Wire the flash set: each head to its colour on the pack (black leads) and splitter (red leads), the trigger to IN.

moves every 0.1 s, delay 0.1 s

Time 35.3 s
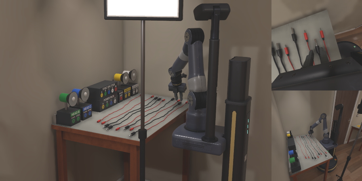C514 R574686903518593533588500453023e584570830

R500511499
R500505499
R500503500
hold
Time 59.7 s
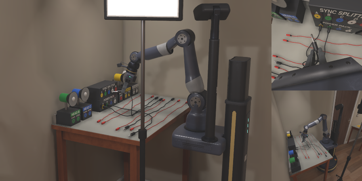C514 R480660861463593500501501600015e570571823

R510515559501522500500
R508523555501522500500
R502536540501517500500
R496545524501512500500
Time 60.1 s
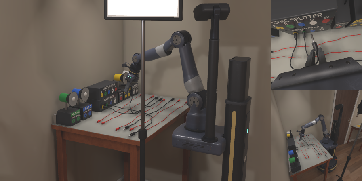C514 R484667886465593512534501594015e564574832

R491543512501507500500
R489535507
R487522506
R488511505
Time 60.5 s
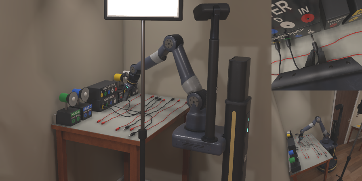C514 R481685894467593517546500589015e554580840

R493504502
hold
R501499500
hold
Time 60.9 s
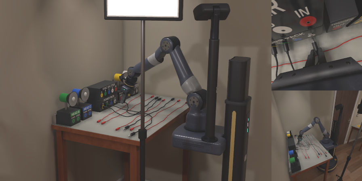C514 R478688895467593517545500589015e551583842

R500499500
R496499502
R491499504
R489499506
R485499508
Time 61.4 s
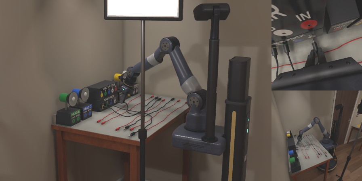C514 R476688896468593516545500589015e550584843

R485500509
R482499511
R486500509
R493500506
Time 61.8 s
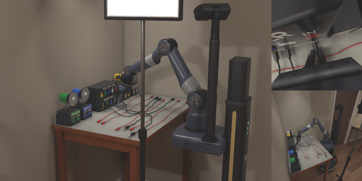C514 R472688898469594516545500589015e547587845

R499499503
R504500500
R505499500
R505499500
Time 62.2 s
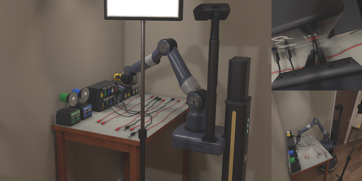C514 R472688898467593517545500589015e547586844

hold
hold
R501499500500500500500
hold
hold
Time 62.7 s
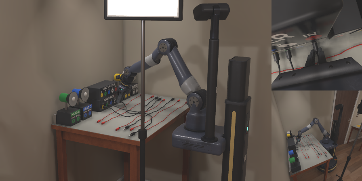C514 R472688898466593517545500589015e547586844

R502499500
R501499500
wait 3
R501499500500500500510
R501499500500500500507
hold
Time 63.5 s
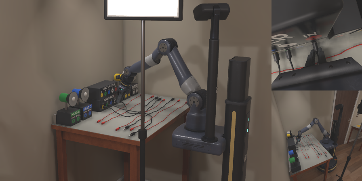C514 R472688898466593517545500589015e547586844

hold
R502498500500500500507
R505491500
R510483502500501500500
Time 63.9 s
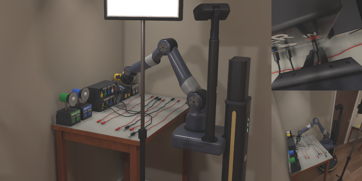C514 R472688898466593517545500589022e547586844

R521479506500503500500
R532479511500506500500
R540483515500513500500
R545487518500520500500
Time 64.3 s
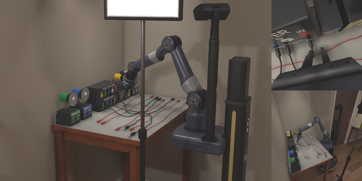C514 R480680901467593518549500587029e554581842

R546491519500524500500
R547493520500526500500
R546496520500526499500
R547497520500527499500
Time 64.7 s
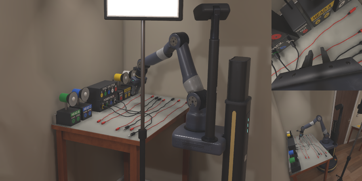C514 R500675909475593528576501565029e564576839

R547499520500527500500
R548499520500528500500
R548501519500528499500
R548501519500527499500
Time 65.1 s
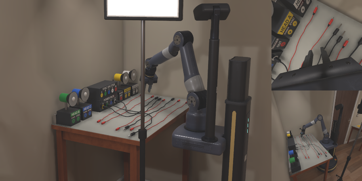C514 R521675918489593535596501529029e570574839

R548502519500527500500
R548503519500527500500
R547505518500526499500
R545506518500525499500
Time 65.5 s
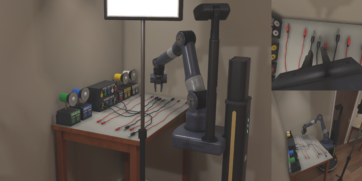C514 R542676926504593537599501488029e574575842

R542509517500521500500
R536512514500516500500
R525515509500509499500
R514514505
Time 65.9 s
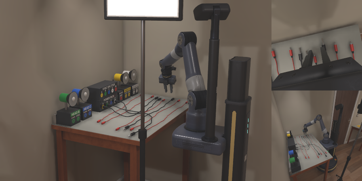C514 R560680933515593533590500457029e576577849

R506509501
R501502500501500500500
hold
hold
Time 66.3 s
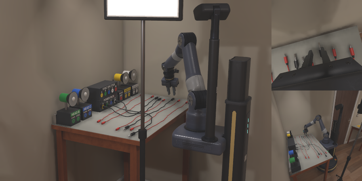C514 R564684935517593533589500455029e577578851

hold
hold
R500500499
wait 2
R500500498500500500495
R501502492
R502506487500501500500
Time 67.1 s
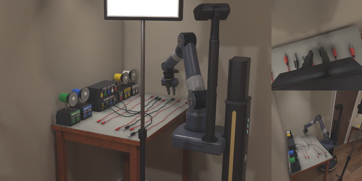C514 R564684934517593533589500455024e576578851

R502512487
R502516491500501501500
R501515495
R500511498
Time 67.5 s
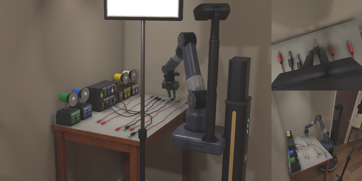C514 R565689930517593533589500454024e576578851

R500506499
R500502499500500500477
hold
R500500500
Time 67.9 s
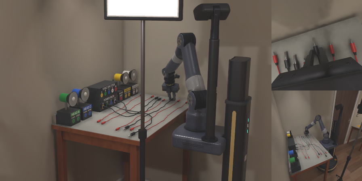C514 R565692929517593533589500454017e576579852

hold
R500499500
R500491500
R499481499500498500500
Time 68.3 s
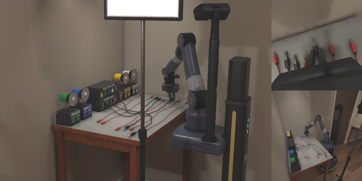C514 R565692929517593533589500454014e576579852

R496470497500494500500
R491461495500488500500
R481456489500482500500
R471454483500477500500
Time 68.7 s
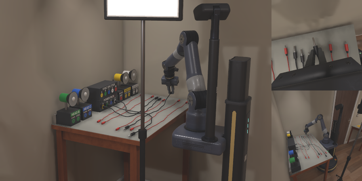C514 R562678927512593535594500466014e578575844

R461460477500475500500
R453469473500475500500
R448478469500475500500
R446486467500475500500
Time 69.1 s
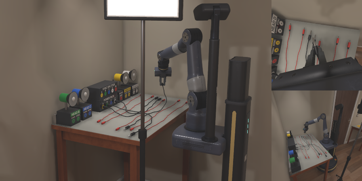C514 R543661917499593538600500503014e581570830

R445493467499475500500
R443497466499474501500
R443500466500474501500
R443502466500475501500
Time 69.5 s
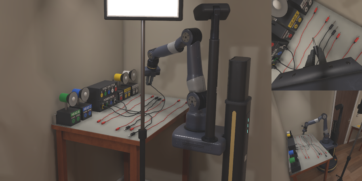C514 R519658902485593534591500541014e579569825

R443506466499475501500
R444510467499475500500
R446515470500475501500
R449523473500476501500
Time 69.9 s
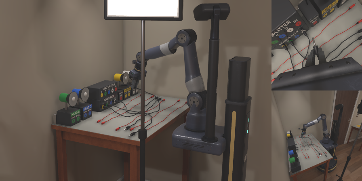C514 R494661888474593526569500572014e572571826

R461536481500480500500
R473546491500484500500
R481547500499491501500
R486538506499497501500
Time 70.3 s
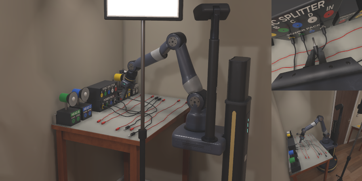C514 R478677881467593517546500589014e559576831

R488526507
R489512507
R493504504
hold
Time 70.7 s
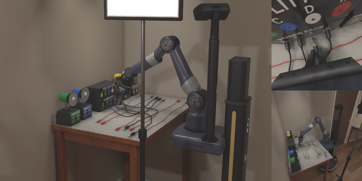C514 R472687883467593516545501589014e550581837

R501499500
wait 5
R501499501
hold
R501500500
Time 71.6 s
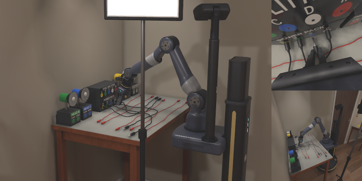C514 R472687884466593516545501589014e549582837

hold
R500500500
R499500501
R498500502
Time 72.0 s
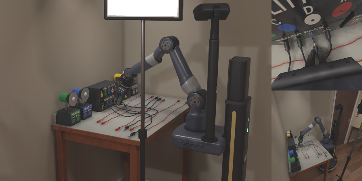C514 R472687884466593516545501589014e549582837

R498500502
R497500502
R496500502
R494499503
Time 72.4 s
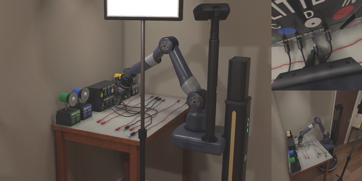C514 R471688885466593516545501589014e548583838

R492499504
R491500505
R491499505
R488499507501500501500
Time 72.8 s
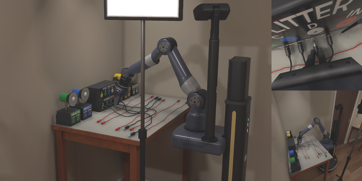C514 R468688886467593516545501589015e546585839

R486499508
R485499508
R483500510
R482500510
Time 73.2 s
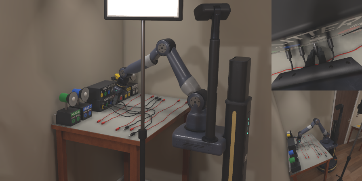C514 R466687887469594515546500589015e544587840

hold
R494500504
R501500501
R504500499
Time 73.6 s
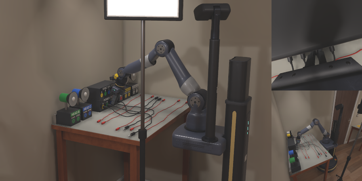C514 R463687888469594515546501589015e542588841

hold
hold
R501499500500500500500
hold
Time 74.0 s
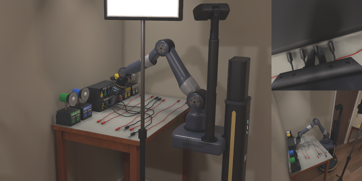C514 R463688888467593517546501589015e543587840

hold
hold
R501499500
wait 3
R501499500500500500510
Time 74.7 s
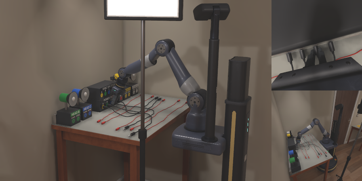C514 R463687888467593516546501589015e543587840

R501499500500500500507
hold
hold
R501499500500500500507
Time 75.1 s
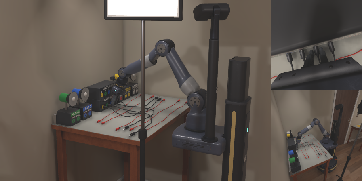C514 R463687888467593516546501589022e543587840

R502495500
R505487502
R510481509501501501500
R516479519500503501500
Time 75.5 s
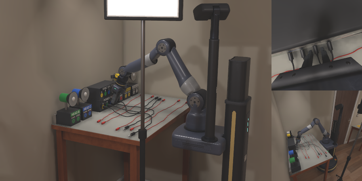C514 R465684889467593517546500589029e544586840

R521481527499508501500
R523485533499515501500
R524489537499521501500
R524493538498524501500
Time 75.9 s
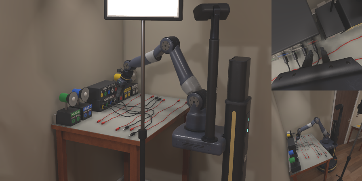C514 R472677900468592520557502582029e550583842

R524495538498525502500
R526496539498526502500
R525497538498526502500
R525498539498527501500
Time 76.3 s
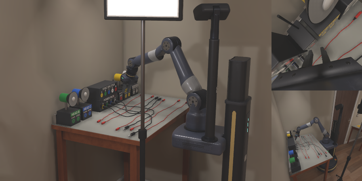C514 R483675917475593528583506555029e553584847

R524499538498526501500
R524500538499525502500
R525501538499526502500
R525502537498526502500
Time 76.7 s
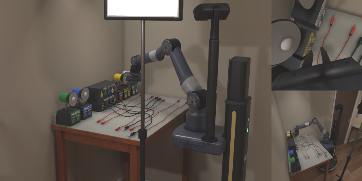C514 R495675936486593534599510513029e553588854

R525503537498526501500
R524504537498525501500
R523507536499522501500
R521510532500517501500
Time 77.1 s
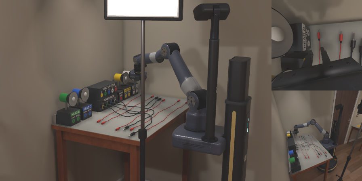C514 R506677953498594534596512474029e553595864

R517513525500511501500
R510514515
R505510507500501500500
R502504502
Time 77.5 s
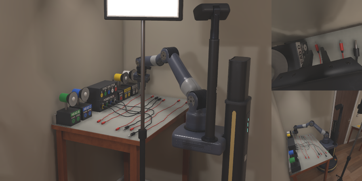C514 R512682962501594533591512461029e553603872

hold
hold
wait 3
R500499498
hold
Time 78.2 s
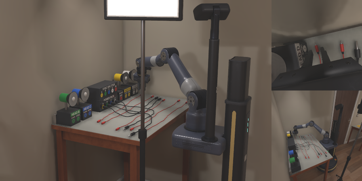C514 R512683963502594533591512461029e553604873

hold
R500500500500500500491
R499505502
R498510504500501501500
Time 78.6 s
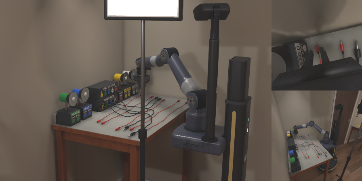C514 R512683962502594533591512461026e553604873

R498514503
R500515501
R500513500
R500509500
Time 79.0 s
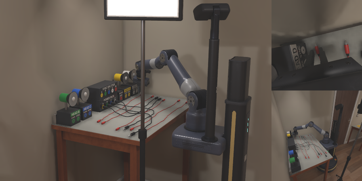C514 R511690964501594533591513460020e552607875

R500504499
R501501499500500500481
hold
hold
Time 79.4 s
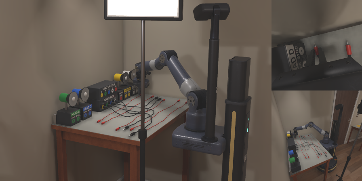C514 R511692964501594533591512460012e551608876

hold
R500497499
R500490499
R500480498500498500500
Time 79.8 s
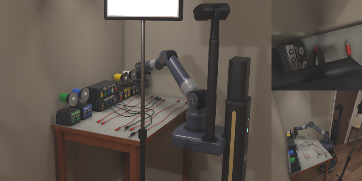C514 R511692964501594533591512460010e551608876

R499469495500493499500
R496461490501487499500
R492454479501481498500
R488453468501476498500
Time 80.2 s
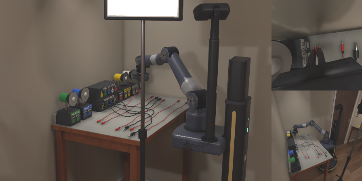C514 R510680962499594533595512471010e553602872

R483458458501473498500
R480467450500473498500
R478476444500473497500
R477483442501473497500
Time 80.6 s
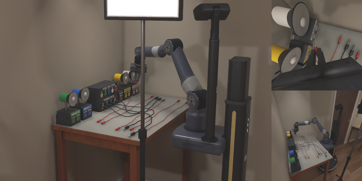C514 R501660941487594532599508514010e557588858

R476490440501473498500
R476494440500473498500
R476497440500473498500
R476499440500473498500
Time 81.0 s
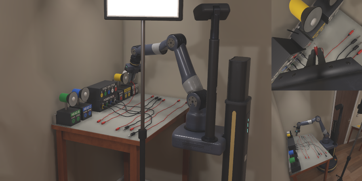C514 R491657918480594527587504549010e560579843

R476500439500473497500
R476501441500474497500
R475505443500478498500
R475510450500483499500
